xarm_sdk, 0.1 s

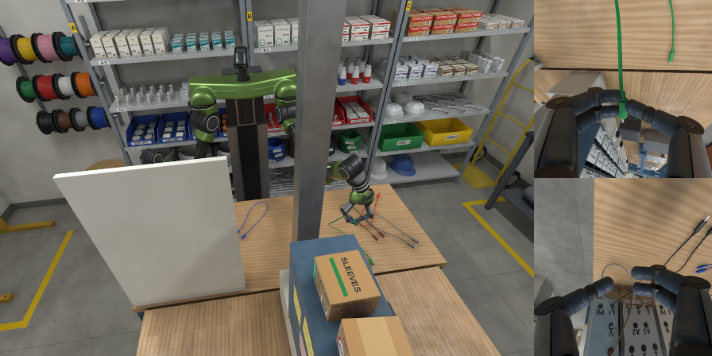R 433 -501 154, 47 17 -87, -34 94 0, 22, tips 0 -20 130, 12 18 131, -12 19 131. L 767 350 237, 29 -24 -93, 19 96 -18, 5, tips 0 11 127, 12 -10 130, -12 -11 130. Base. Camera 1507 -76 1113, -77 9 -63, 14 99 -3
right.set_servo_cartesian([432.8, -500.7, 154.0, -179.7, 29.9, -159.8])
right.set_gripper_position(145)
right.move_thumb(0.0, -20.0, 129.8)
right.move_index(11.5, 18.4, 130.9)
right.move_middle(-11.5, 18.9, 130.6)
left.set_servo_cartesian([767.2, 349.8, 236.5, -168.7, 18.8, 172.4])
left.set_gripper_position(31)
left.move_thumb(0.0, 11.2, 126.7)
left.move_index(11.5, -10.1, 129.7)
left.move_middle(-11.5, -10.8, 130.2)
base.move(0.0, 0.0, 0.0)

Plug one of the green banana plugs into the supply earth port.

right.set_servo_cartesian([432.7, -500.8, 153.9, -179.8, 29.9, -159.9])
right.set_gripper_position(148)
right.move_thumb(0.0, -20.8, 129.7)
right.move_index(11.5, 18.2, 131.0)
right.move_middle(-11.5, 18.8, 131.0)
left.set_servo_cartesian([746.1, 305.7, 297.8, -168.5, 29.1, 170.3])
left.set_gripper_position(0)
left.move_thumb(0.0, 2.3, 122.0)
left.move_index(11.5, -2.7, 125.9)
left.move_middle(-11.5, -2.4, 125.9)
base.move(0.0, -0.2, 0.0)
